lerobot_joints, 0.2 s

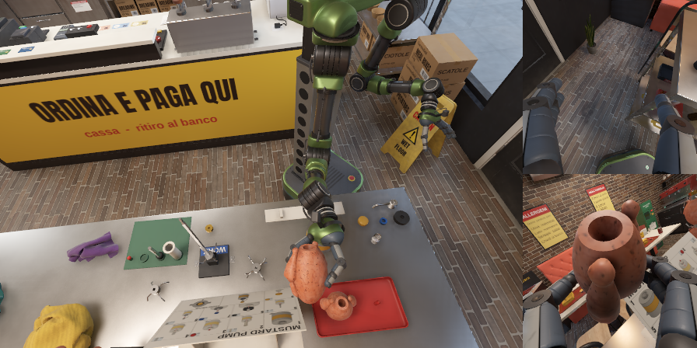R joints 53 21 107 51 -31 66, 506 -772 1195, 39 -92 5, -85 -38 -38, 72, tips 0 -44 145, 12 47 147, -12 44 146. L joints 3 -21 134 54 -81 59, 466 118 913, 76 -21 -61, -26 -97 1, 126, tips 0 75 145, 12 -74 146, -12 -74 146. Torso joints 569. Base. Camera 575 -914 1830, -47 32 -82, 65 75 -8
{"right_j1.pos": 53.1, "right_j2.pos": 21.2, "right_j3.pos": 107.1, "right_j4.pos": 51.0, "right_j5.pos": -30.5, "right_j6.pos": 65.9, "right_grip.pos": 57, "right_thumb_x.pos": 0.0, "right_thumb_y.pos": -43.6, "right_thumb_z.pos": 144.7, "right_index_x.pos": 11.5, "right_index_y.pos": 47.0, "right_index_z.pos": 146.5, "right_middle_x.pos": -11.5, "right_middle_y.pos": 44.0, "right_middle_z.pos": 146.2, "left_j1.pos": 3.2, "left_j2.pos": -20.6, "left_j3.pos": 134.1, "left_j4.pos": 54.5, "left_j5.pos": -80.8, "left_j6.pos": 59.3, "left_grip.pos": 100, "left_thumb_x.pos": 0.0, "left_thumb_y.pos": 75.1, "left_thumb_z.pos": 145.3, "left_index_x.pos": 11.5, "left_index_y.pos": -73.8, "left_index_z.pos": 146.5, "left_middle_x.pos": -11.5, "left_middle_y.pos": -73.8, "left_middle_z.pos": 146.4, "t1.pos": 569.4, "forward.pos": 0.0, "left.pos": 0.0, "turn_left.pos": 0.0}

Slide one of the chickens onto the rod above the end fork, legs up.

{"right_j1.pos": 58.8, "right_j2.pos": 28.5, "right_j3.pos": 110.0, "right_j4.pos": 30.6, "right_j5.pos": -47.4, "right_j6.pos": 90.0, "right_grip.pos": 45, "right_thumb_x.pos": 0.0, "right_thumb_y.pos": -33.6, "right_thumb_z.pos": 144.0, "right_index_x.pos": 11.5, "right_index_y.pos": 38.7, "right_index_z.pos": 146.4, "right_middle_x.pos": -11.5, "right_middle_y.pos": 34.7, "right_middle_z.pos": 145.6, "left_j1.pos": 3.3, "left_j2.pos": -20.6, "left_j3.pos": 134.1, "left_j4.pos": 54.5, "left_j5.pos": -80.8, "left_j6.pos": 59.3, "left_grip.pos": 100, "left_thumb_x.pos": 0.0, "left_thumb_y.pos": 75.3, "left_thumb_z.pos": 145.2, "left_index_x.pos": 11.5, "left_index_y.pos": -74.2, "left_index_z.pos": 146.4, "left_middle_x.pos": -11.5, "left_middle_y.pos": -74.1, "left_middle_z.pos": 146.3, "t1.pos": 569.6, "forward.pos": 0.0, "left.pos": 0.1, "turn_left.pos": 0.0}
